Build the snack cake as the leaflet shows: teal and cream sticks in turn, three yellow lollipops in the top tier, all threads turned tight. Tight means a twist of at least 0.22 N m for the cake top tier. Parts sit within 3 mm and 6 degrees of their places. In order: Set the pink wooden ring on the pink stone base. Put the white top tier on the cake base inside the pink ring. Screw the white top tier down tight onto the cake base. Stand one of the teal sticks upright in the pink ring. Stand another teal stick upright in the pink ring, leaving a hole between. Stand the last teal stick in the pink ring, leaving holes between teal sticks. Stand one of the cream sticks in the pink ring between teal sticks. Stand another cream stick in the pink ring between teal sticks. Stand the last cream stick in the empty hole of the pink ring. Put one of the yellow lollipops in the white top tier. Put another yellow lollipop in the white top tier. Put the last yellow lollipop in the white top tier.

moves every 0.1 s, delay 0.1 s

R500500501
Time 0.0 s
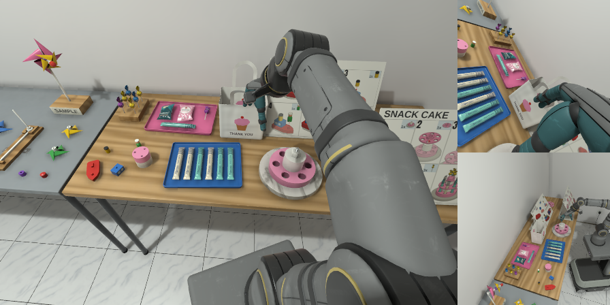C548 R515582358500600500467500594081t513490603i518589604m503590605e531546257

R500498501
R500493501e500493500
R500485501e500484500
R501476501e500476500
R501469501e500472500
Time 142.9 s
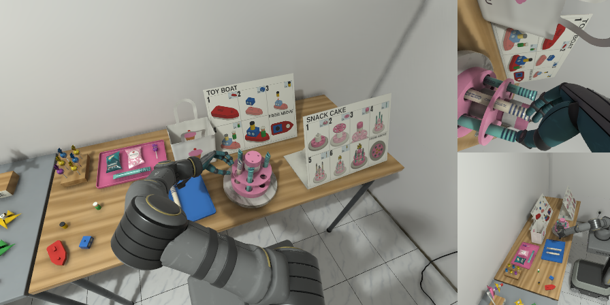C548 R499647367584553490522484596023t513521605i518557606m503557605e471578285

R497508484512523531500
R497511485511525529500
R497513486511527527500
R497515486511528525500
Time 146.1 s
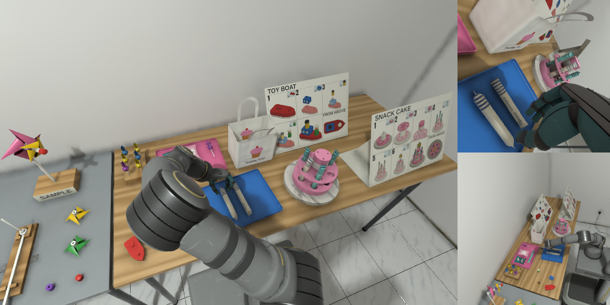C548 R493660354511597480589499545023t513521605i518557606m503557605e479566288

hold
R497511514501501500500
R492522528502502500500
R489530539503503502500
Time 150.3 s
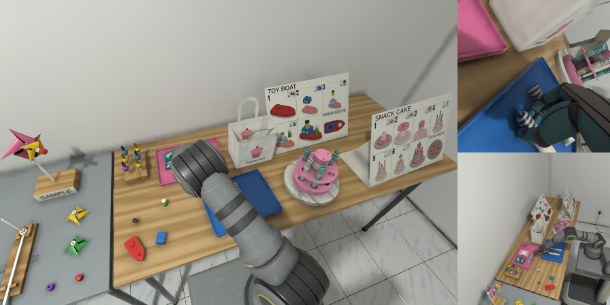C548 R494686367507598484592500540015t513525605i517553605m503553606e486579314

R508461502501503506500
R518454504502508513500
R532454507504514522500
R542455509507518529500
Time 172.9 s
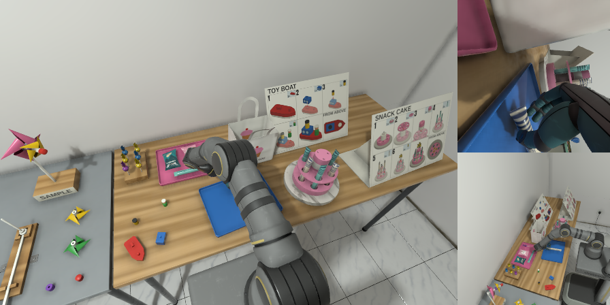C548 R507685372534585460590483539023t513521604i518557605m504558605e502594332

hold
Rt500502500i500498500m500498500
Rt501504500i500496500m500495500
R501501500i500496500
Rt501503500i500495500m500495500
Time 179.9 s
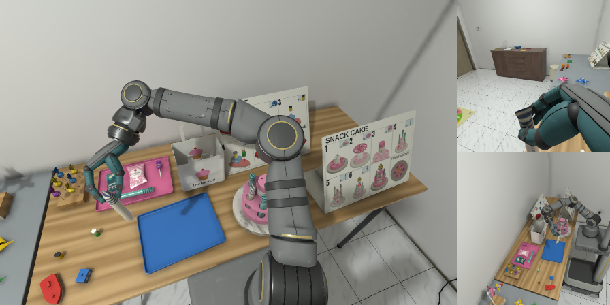C548 R437598311524567430405500468015t512525604i518553605m503552605e521578329

Rt500506498 B512427500
B512428500
B511429500
B511432500
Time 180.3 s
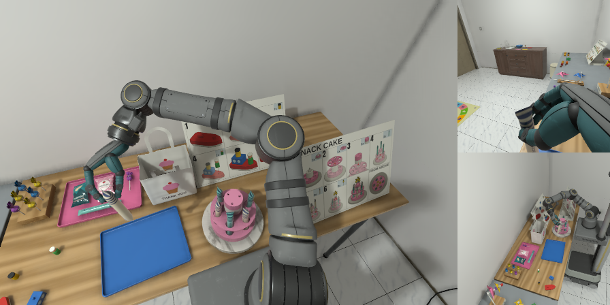C548 R437598311524567430405500468015t511525604i518553605m503552605e521578329

B510435500
B510439500
B509443501
B509448501
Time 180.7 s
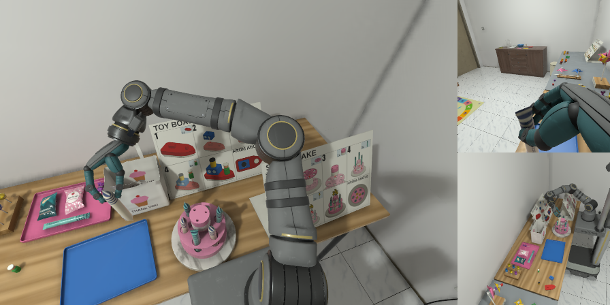C548 R437598311524567430405500468015t511525604i518553605m503552605e522578329

B507454500
B506461500
B505468500
B504475500
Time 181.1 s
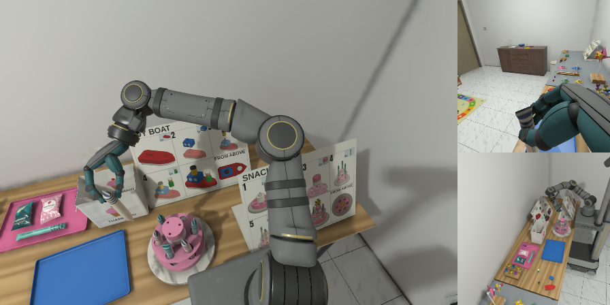C548 R437598311524567430405500468015t511525604i518553605m503552605e523578330

B503482500
B502489500
B502493500
B505487499
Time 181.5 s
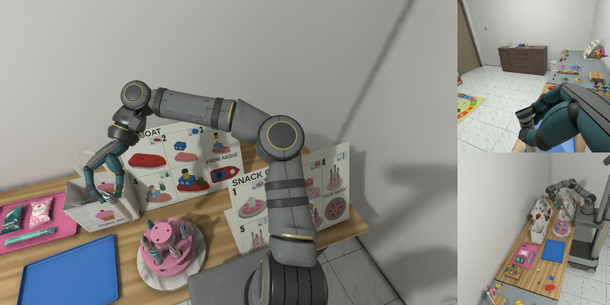C548 R437598311524567430405500468015t511525604i518553605m503552605e524578330

B509473499
B513461499
B515457499
B513463499
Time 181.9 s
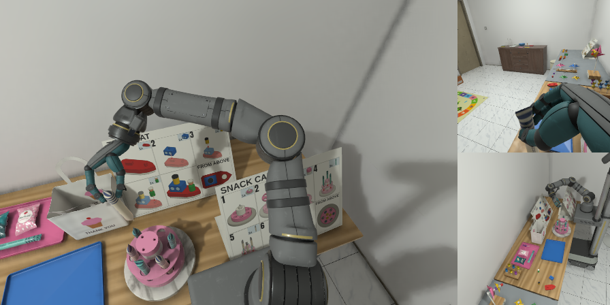C548 R438598311524567430405500468015t511525604i518553605m503552605e523578329

B509475500
hold
hold
hold
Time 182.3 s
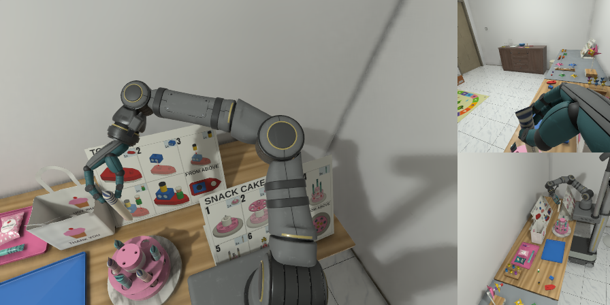C549 R437598311524567430405500468015t511525604i518553605m503552605e524578330

hold
hold
Re500495497
Re498483490
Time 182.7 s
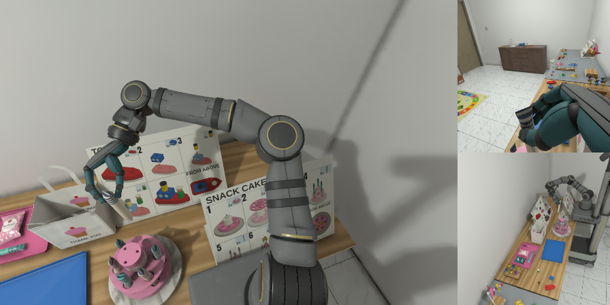C548 R437598311524567430405500468015t511525604i518553605m503552605e525578331

Re495472482
Re492466476
Re489465472
Re486467471
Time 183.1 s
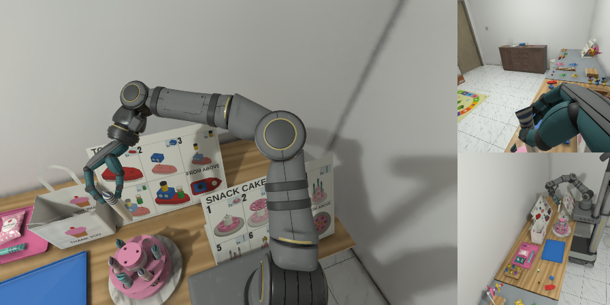C548 R437598311524567430405501468015t511525604i518553605m503552605e523571326

Re484471470
Re482475470
Re481478471
R501499500e480482472
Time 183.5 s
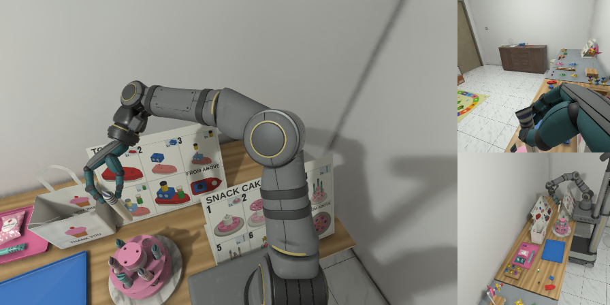C548 R437598311524567430405501468015t511525604i518553605m503552605e519561317

Re480485474
Re480488476
Re484492481
hold
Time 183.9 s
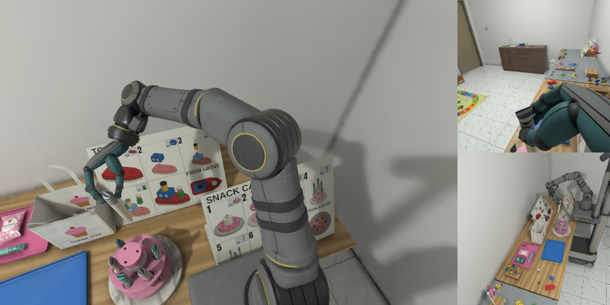C548 R437598311524567430405500468015t511525604i518553605m503552605e512556309

R501499501
hold
hold
hold
R502514502494500498500
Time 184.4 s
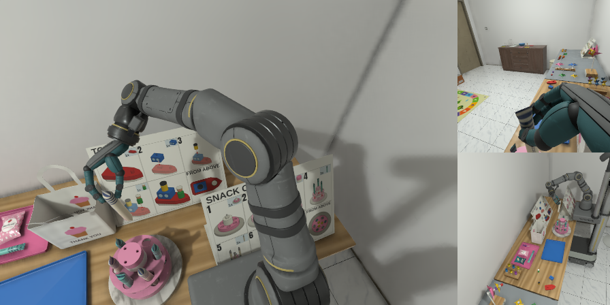C548 R437598311524567430405500468015t511525604i518553605m503552605e510554306

R503529503489500496500
R503543504487500495500
R502548504489500496500
R502549502
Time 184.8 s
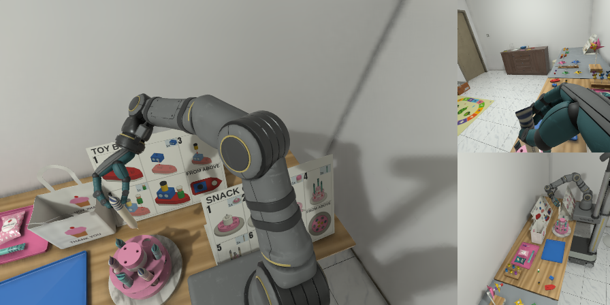C548 R438607311526558423405501468015t511525604i518553605m503552605e509558310

R502549501
R501548500t500508498m500497498
R501545500i500495499
R501533500t501509498
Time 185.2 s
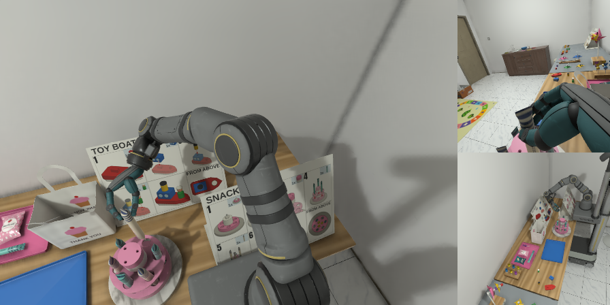C548 R438622312527555421405501468015t511525604i518553605m503552605e506564316

hold
hold
Rt501506499i499496499m501498500
hold
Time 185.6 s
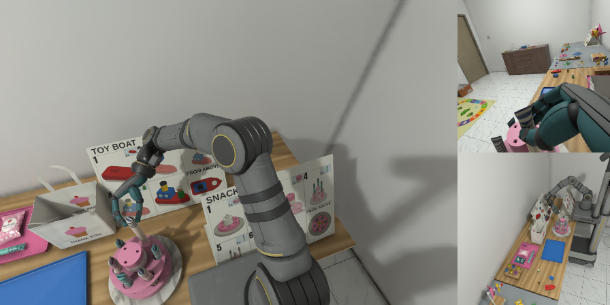C548 R438629312527555421405501468014t511525604i518553605m503552605e505567318

hold
R500501500501500501500i500496499
R500503500503500502500
R500505500
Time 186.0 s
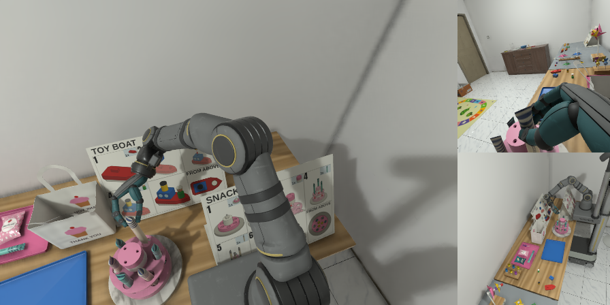C548 R438629312527555421405501468015t511525604i517553605m504553605e505567318

R501506500
R501506500
R501507500
R501507500
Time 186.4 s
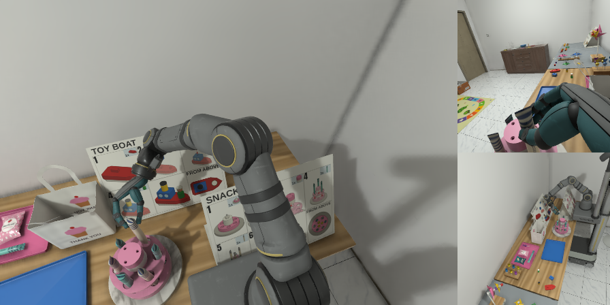C548 R438631312526557422405500468015t511525604i518553605m504553605e505567318

R501508500
hold
hold
hold
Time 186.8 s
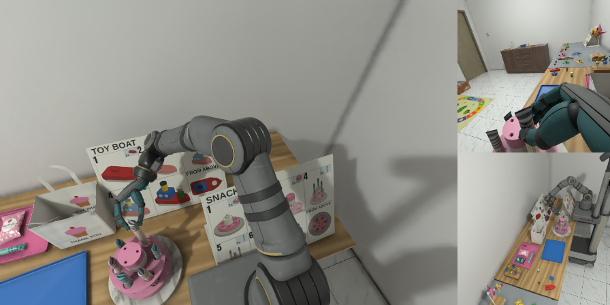C548 R438633311526557422405500468015t511525604i518553605m504553605e504568319

hold
R500503501502500500500
R500507501504500500500
R500510500
R501512500
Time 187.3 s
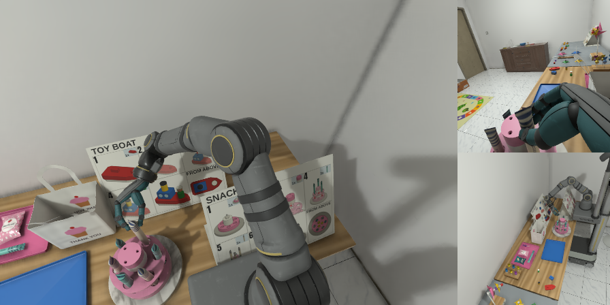C548 R438635312526559424405501468015t511525604i518553605m504553605e504568319

R501513500
R501514500
R501514500
R501514500
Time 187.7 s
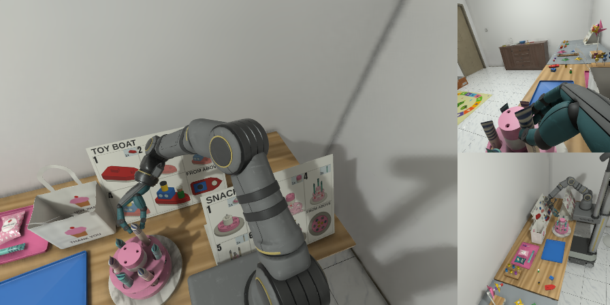C548 R438639311526560424405501468015t511525604i518553605m504553605e504569320

hold
R500505501
hold
Rt502506498
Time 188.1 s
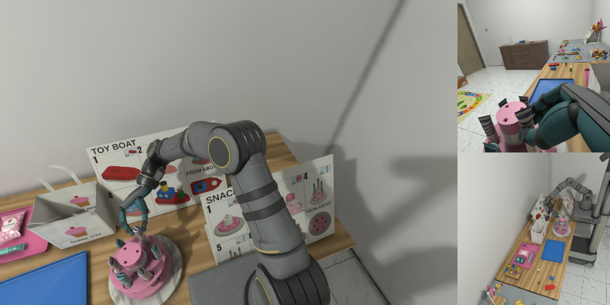C548 R438642311526560424405501468015t511525604i518553605m504553605e503571321

hold
hold
R501502500
R501504500
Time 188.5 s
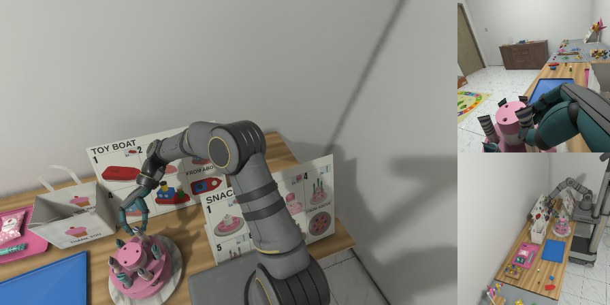C548 R438642312526560424405501468015t512525604i518553606m504552605e503571321

R502506500500500499500
R501507500
R501508500
R501509500
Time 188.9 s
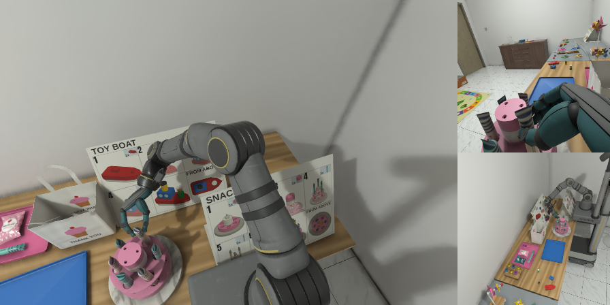C548 R438645311527560424405502468015t512525604i518553606m504552605e502572322

hold
hold
hold
Rt500507499m499498499
Rt500508498i500495498
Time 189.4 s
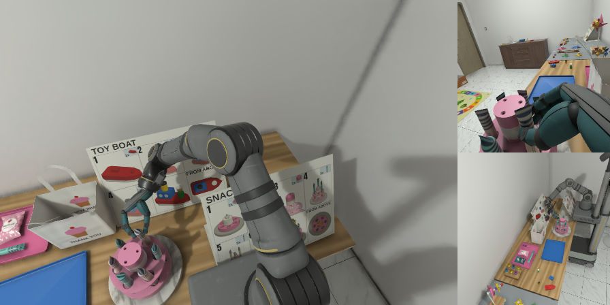C548 R438646311527560424405502468015t513525604i518553606m504552605e502573322

Rt500509498i500494498m500497499
Rm500497499
R501498500t499508498
R500497500
R500496500
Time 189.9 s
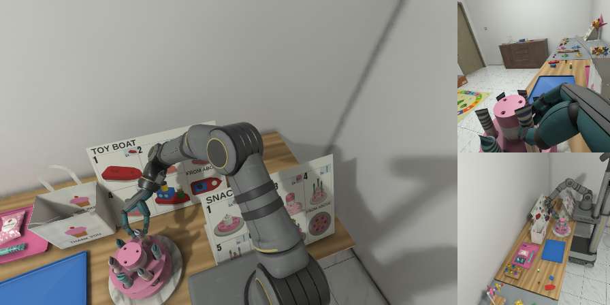C548 R438646311527560425405502468014t513526604i518553605m503552605e502573322

R499496500t500505499i499496499m500498500
Rm500498499
hold
Ri500496499
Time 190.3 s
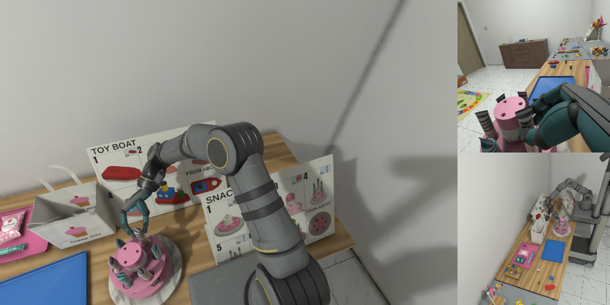C548 R438645311527560425405502468015t512525604i518553605m503552605e502573322

hold
hold
R501501500
R501502500
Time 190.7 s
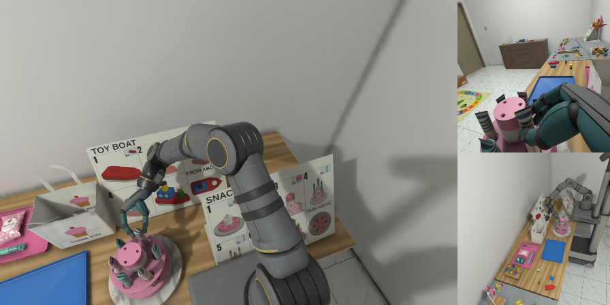C548 R438645311527560425405502468015t512525604i518553605m503552605e502573322

R501503500
R501503500
R501503501
R500504501
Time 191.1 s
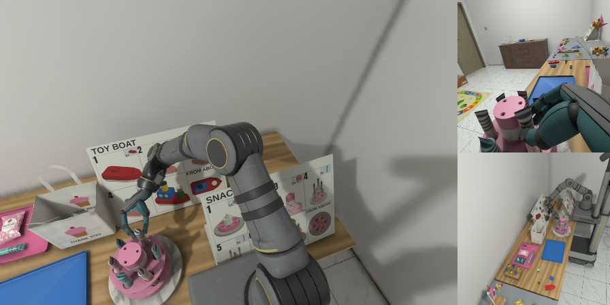C548 R438646311527560424405502468015t512525604i518553605m503552605e502573322

hold
hold
R501500500
hold
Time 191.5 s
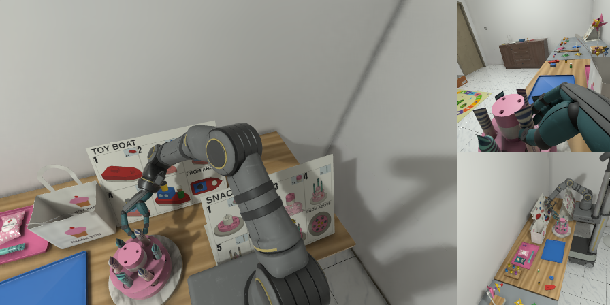C548 R438647311527560425405502468015t512525604i518553605m503552605e502574322

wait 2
R501503500
R501506500
R501509501
R501510501
